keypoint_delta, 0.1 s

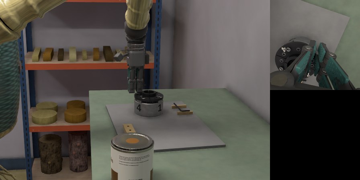R 8 419 1437, 0 100 1, -20 0 98, 8. Base. Camera 517, 0 29 96, 100 -2 0

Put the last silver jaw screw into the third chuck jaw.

R500500502498500504504500496 B500500500
